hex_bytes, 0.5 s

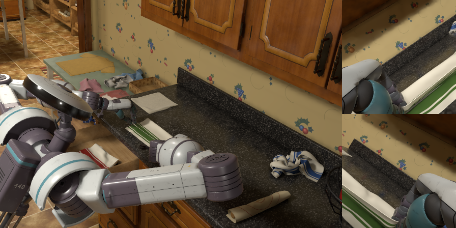R 114 999 1475, 29 87 40, 52 -49 70, 0, tips 15 55 152, 30 60 154, 6 68 156. L -136 1007 1773, 44 87 21, -78 49 -38, 0, tips 19 -52 153, 30 -63 155, 5 -61 154. Base. Camera 1957, 3 47 88, 100 -6 0

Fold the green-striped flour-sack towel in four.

80C7AE8177AE7FB7F8FFF80080080080080080080080080080C85981984E8017FCFFF800800800800800800800800800800800800
